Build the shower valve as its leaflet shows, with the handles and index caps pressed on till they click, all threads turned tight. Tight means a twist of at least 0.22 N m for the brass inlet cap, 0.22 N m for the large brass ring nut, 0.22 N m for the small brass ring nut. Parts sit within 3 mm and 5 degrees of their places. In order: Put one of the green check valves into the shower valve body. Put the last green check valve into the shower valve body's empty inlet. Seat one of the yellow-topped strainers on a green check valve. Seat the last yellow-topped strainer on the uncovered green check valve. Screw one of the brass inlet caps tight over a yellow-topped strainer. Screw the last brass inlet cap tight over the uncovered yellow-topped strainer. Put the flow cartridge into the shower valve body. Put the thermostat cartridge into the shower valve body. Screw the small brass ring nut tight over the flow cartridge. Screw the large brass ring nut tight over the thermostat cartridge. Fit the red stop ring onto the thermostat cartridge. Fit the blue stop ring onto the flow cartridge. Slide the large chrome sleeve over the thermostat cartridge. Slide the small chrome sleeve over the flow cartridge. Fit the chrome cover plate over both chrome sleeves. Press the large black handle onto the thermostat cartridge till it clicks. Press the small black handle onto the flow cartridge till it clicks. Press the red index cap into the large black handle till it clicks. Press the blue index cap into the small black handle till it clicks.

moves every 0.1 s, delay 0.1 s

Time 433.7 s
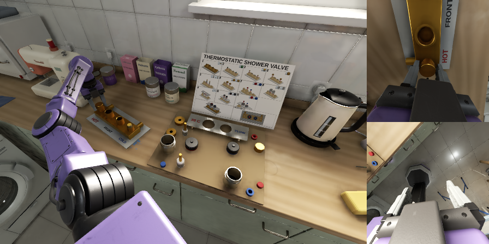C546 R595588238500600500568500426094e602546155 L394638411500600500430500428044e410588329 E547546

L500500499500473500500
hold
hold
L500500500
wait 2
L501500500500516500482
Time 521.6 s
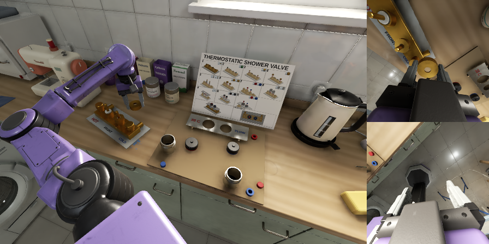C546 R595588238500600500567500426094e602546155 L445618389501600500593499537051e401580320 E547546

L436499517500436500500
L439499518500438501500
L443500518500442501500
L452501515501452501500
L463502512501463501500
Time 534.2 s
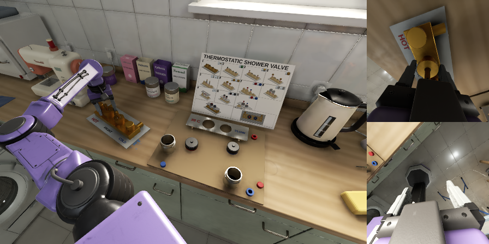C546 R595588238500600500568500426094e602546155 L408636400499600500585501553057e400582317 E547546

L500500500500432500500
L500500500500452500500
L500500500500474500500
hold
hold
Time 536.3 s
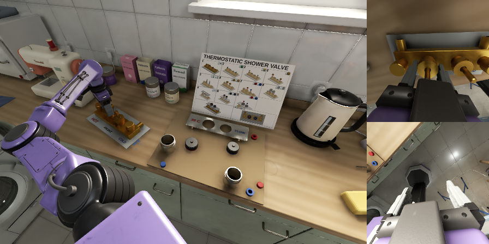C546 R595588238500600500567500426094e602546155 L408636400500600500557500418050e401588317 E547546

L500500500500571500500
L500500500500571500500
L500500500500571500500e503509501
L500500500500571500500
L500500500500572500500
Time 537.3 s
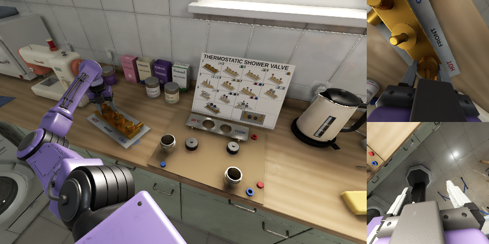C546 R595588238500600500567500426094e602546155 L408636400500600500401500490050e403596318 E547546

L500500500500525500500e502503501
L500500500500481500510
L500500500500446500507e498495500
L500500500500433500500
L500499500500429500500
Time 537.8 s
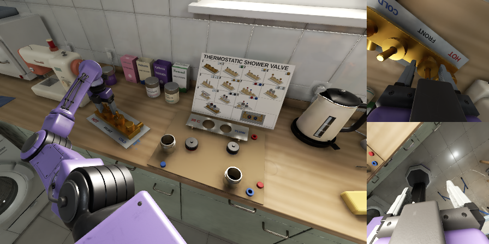C546 R595588238500600500568500426094e602546155 L408637400500600500401500513057e404597318 E547546

L500499500500429500500
L500500499500429500500e496491498
L500500499500429500500
L501500500500429500500
L500500500499429500500e498491500
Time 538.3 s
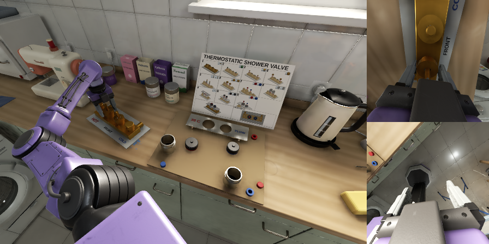C546 R595588238500600500567500426094e602546155 L408637400500600500438501421057e402593317 E547546

L501499500499429500500
L500500500500429500500
L500500500500429500500
L500500500500429500500e498492499
L500499500500429500500
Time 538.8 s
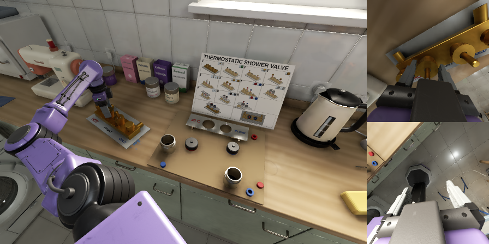C546 R595588238500600500567500426094e602546155 L408637400500600500536500407057e401589317 E547546

L500499500500429500500
L500500500500429500500
L500500500500429500500e499493500
L500500500500429500500
L500500500500429500500
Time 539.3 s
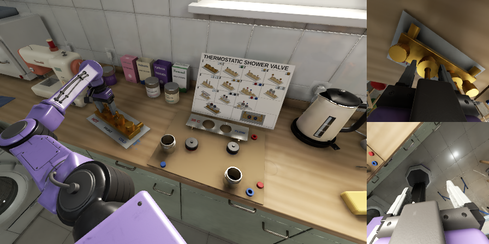C546 R595588238500600500567500426094e602546155 L408637400500600500599500484057e400585317 E547546

L500500499500429500500
L500499500500429500500
L500499500500429500500
L500499500500433500500e500495501
L500500500500452500500
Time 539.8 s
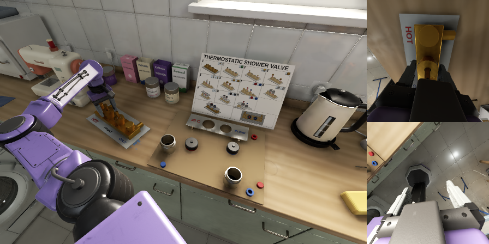C546 R595588238500600500567500426094e602546155 L408637400500600500564500576057e400581317 E547546

hold
L500500500501491500500
hold
hold
hold
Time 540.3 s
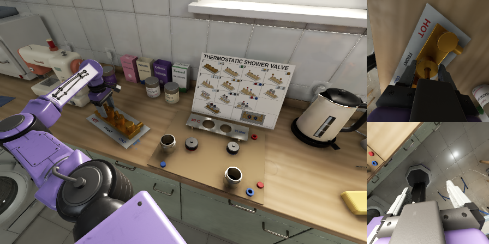C546 R595588238500600500567500426094e602546155 L408636400500600500527500596057e400580317 E547546

L500500499500523500484
L500500500500546500500
L500500500499564500500
L500500500499569500500
L500500500500570500500
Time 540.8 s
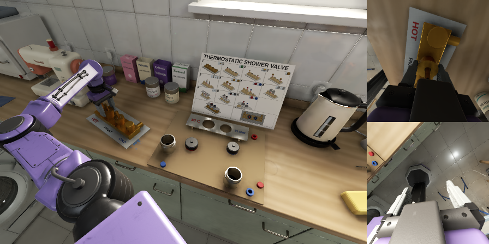C546 R595588238500600500568500426094e602546155 L408636400500600500562500578050e400581317 E547546

L500500500500571500500e501510499
L500500500500571500500
L500500500500571500500
L500500500500570500500
L500500500500570500500e502510501
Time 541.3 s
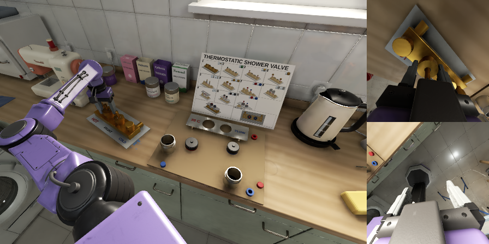C546 R595588238500600500567500426094e602546155 L408637400500600500599500487050e400585317 E547546

L500500500500570500500
L500500500500571500500
L500500500500571500500
L500500500500571500500e503510501
L500500500500570500500
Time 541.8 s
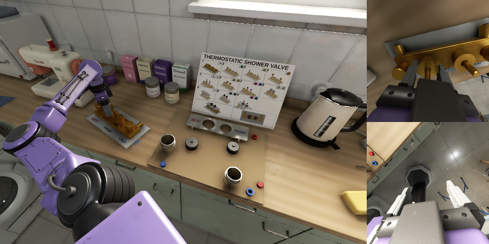C546 R595587238500600500567500426094e602546155 L408636400500600500540500408050e401588317 E547546

L500500500500570500500
L500500500500570500500
L500500500500571500500e504511502
L500500500500571500500
L500500500500571500500
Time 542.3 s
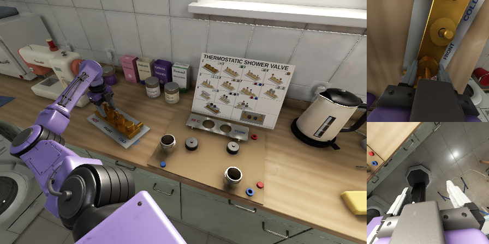C546 R595588238500600500568500426094e602546155 L408637400500600500443500418050e402592317 E547546

L500500500500570500500
L500500499500569500500e504511501
L500500499500562500500
L500500499500552500500
L500500499500540500500
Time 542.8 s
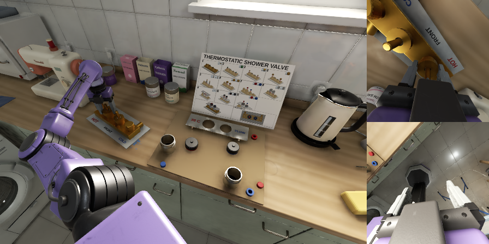C546 R595588238500600500568500426094e602546155 L408637400500600500400500504050e404597318 E547546

L500500500500531500500
L500500500500523500500
L501500500500517500500
L500500500500511500500
hold
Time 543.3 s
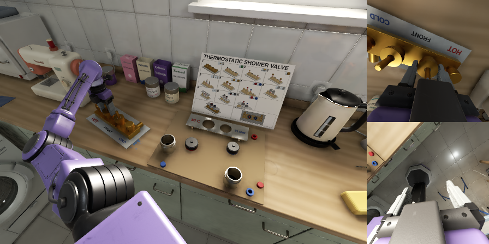C546 R595588238500600500567500426094e602546155 L408637400500600500411500545051e404598318 E547546

L500500500500503500500
hold
hold
L500500500500501500510
hold
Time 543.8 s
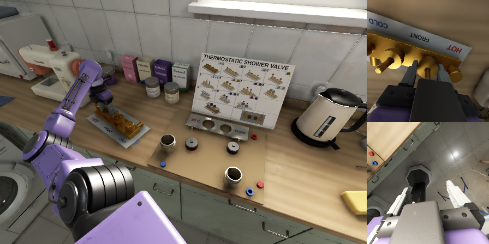C546 R595588238500600500567500426094e602546155 L408637400500600500413500550051e404598318 E547546

hold
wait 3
L500490500
L500479500
L501462500e501489507
L502454499
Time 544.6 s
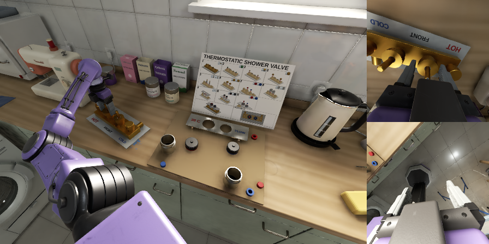C546 R595588238500600500568500426094e602546155 L408634400500600500414500550060e404597318 E547546

L505460498500499500500
L511473496500497500477
L524487491500493500500
L538495486500490500500
L554499480499485500500
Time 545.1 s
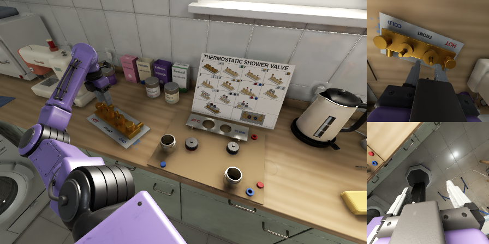C546 R595588238500600500568500426094e602546155 L412620399500600501412500548037e404593320 E547546

L567500476499482500500
L575500473499479499500
L578500472500479499500
L578500473500478499500
L579500473499478499500
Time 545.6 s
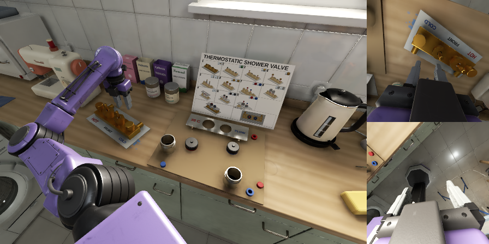C546 R595588238500600500567500426094e602546155 L438620390499600501403499524037e401589318 E547546

L579501473499478499500
L580501474499478499500
L580501474499478499500
L580500475500478499500
L580500475500479499500
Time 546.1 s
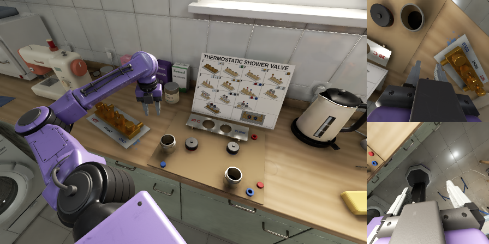C546 R595588238500600500567500426094e602546155 L471620379499600500400499492037e407582327 E547546

L581500476500479499500
L581500478500478499500
L581500479500478499500
L581500480500478499500
L582500480500478499500
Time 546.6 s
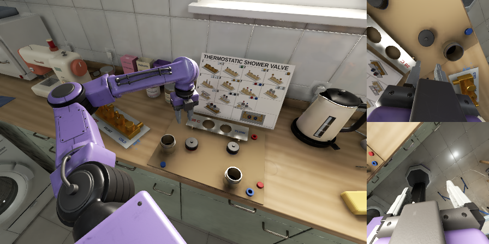C546 R595588238500600500567500426094e602546155 L504620369499600500407499462037e425572342 E547546

L582500482500478499500
L582500484500478499500
L583500487500478499500e577484508
L583500490501478499500e579487501
L584501494501478499500e582493494
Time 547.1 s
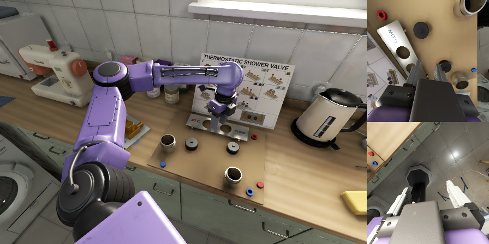C546 R595588238500600500567500426094e602546155 L538620362499600499424499435037e455562350 E547546

L583505499501479499500e583498487
L579517508501479498500e582509482
L572529516501480498500e578519476
L556541523501483498500e566530476
L539546526501487499500
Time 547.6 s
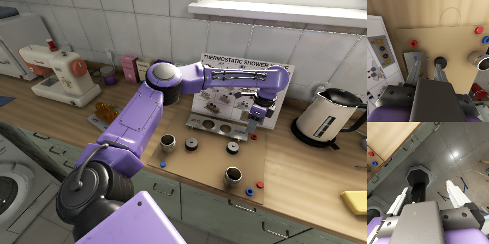C546 R595588238500600500567500426094e602546156 L571625362499600499447498415037e490563345 E547546

L522540521501492499500
L510530514
L504516507502498498500
L501507504
hold
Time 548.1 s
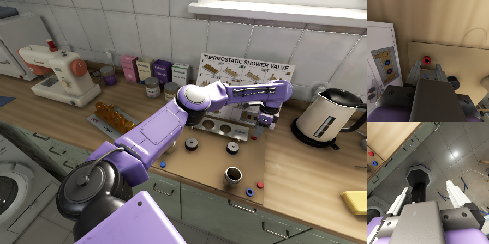C546 R595588238500600500568500426094e602546155 L582640369499600499458499409037e505574337 E547546

hold
hold
hold
L500501500
L500504500
L500512500
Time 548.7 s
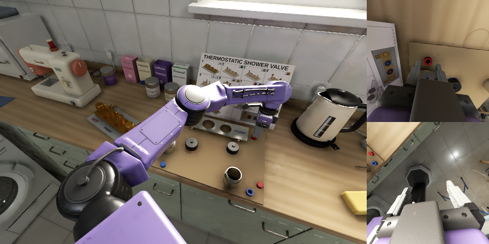C546 R595588238500600500567500426094e602546155 L582640369500600500458500409037e505574338 E547546

L500519500
L500522500
L500519500
L500513500
hold
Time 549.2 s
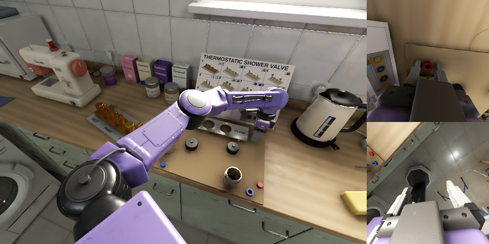C546 R595588238500600500567500426094e602546155 L582648369500600500458500409037e506577337 E547546

hold
hold
L500500500500500500477
hold
hold
hold
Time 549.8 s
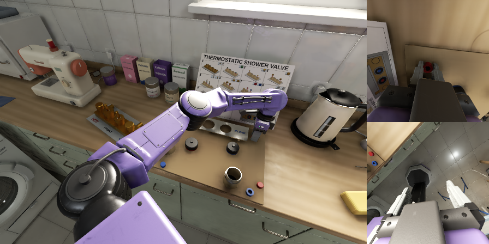C546 R595588238500600500567500426094e602546155 L582649369500600500458500409025e506578337 E547546

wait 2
L499489500
L498477500
L493458500
L486445498e477472514
L470436497
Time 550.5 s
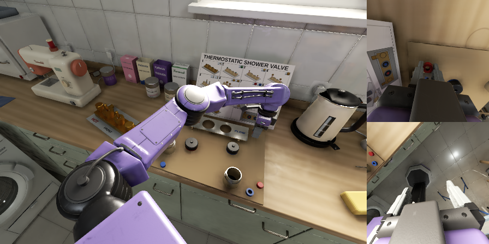C546 R595588238500600500568500426094e602546155 L581640369500600500458501409024e504574338 E547546

L453437496
L435449498
L423466499
L416482502e416491516
L414493504e415501509
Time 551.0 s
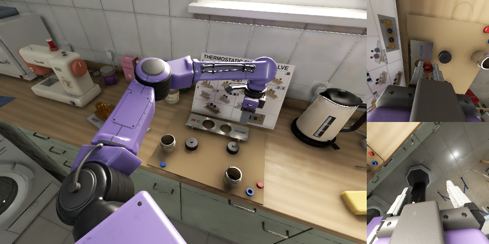C546 R595588238500600500568501426094e602546155 L558619369501600501458502409024e480560348 E547546

L414498507e419510503
L414500509e422514496
L414500510e424518489
L414500512e427522483
L415500513
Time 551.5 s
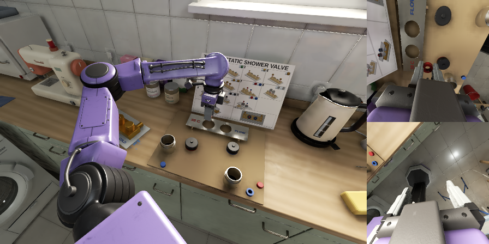C546 R595588238500600500568501426094e602546155 L523617372501600501458501409024e445563349 E547546

L415501515
L416501516
L416501517
L416501518
L415501519
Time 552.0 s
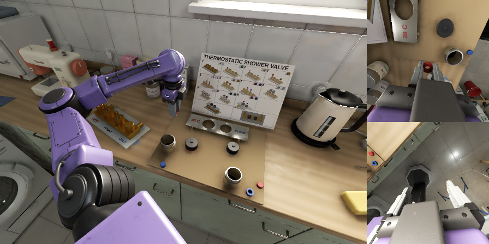C546 R595588238500600500568500426094e602546155 L488618379501600500458501409024e418575337 E547546

L415501520
L415500521
L416500521
L416500522
L416500522
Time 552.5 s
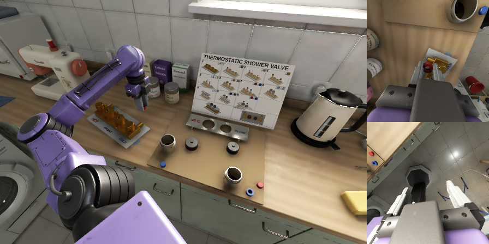C546 R595588238500600500567500426094e602546155 L453618388501600500458500409024e406587324 E547546

L416500523
L418500522
L423501521
L435501518
L449503514
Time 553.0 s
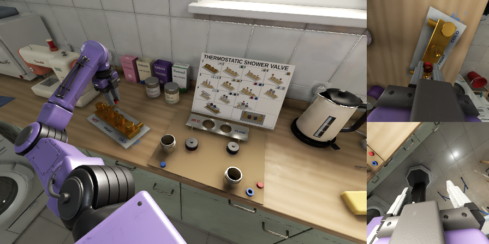C546 R595588238500600500568500426094e602546155 L420618397501600500458500409024e403591320 E547546

L467506509
L481510505
L492509502
hold
hold
